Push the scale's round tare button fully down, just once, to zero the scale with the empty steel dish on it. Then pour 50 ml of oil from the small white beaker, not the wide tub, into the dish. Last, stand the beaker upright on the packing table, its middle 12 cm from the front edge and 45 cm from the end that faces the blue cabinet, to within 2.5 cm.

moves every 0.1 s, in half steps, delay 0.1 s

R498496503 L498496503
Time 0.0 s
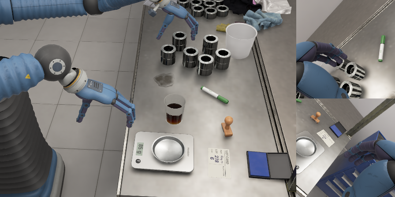C544 R466683419500600500600500503116t515473639i523611642m506611642r489611637e333633361 L524704550500600500400500497116t515527639i523389642m506389642r490388637e431711634

Rt508505502i500504499m500501500 L498496503
Rt539529504i501518493m500510500r500505499
Rt567567490i502529487m499533495r498520496
R497496500t563601466i503540475m499542490r495534488
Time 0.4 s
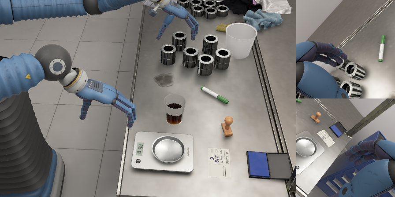C544 R466683419500600500600500503116t540488643i524622639m506617642r489614637e333633361 L524704550500600500400500497116t515527639i523389642m506389642r490388637e431711634

Rt519612446i502526483m498546478r493540480
Rt484583454i501513489m499527483r495526484
Rt473543476i501509491m499512489r497513489
Rt484513495i501505495m500499500r499506494
